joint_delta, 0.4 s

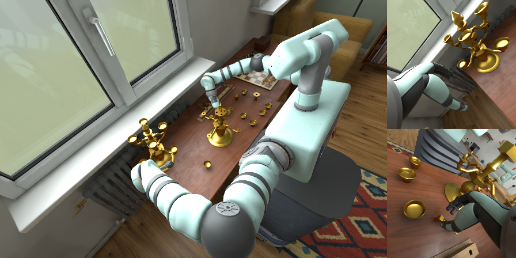R joints 82 38 -81 65 -89 100 52, 499 -104 52, -9 -10 -99, -73 69 0, 26, tips 13 20 105, 20 59 105, 6 58 105. L joints 44 134 -54 121 123 -29 15, 414 475 254, -1 -1 -100, -100 0 1, 70, tips 12 2 105, 20 -80 105, 5 -80 105. Torso joints 198. Base. Camera 37 536 909, 46 -41 -79, -76 -64 -11

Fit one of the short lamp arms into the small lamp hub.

R482490494488493479496499t500500500i500500500m500499500 L500500500500500500500501t500501500i500500500m500500500 B500500500
